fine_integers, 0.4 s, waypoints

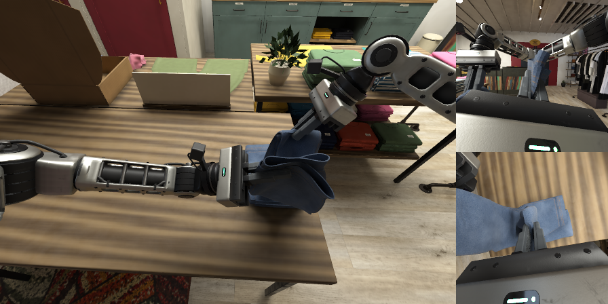R 462 -173 1025, 1 50 -87, 100 -5 -2, 9. L 316 -99 1070, -13 -91 40, -98 5 -20, 6. Base. Head 0 49. Camera 118 0 1342, 66 0 -75, 0 -100 0
46226,-17309,102452,-19780,-18700,-5067,890,31565,-9941,107033,7341,-10592,14442,611,0,0,0,-10,8482

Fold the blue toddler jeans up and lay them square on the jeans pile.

49520,-17511,99186,-19726,-18506,-4725,598,31807,-9944,106822,7484,-10442,14331,520,1,-1,-1,11,8482
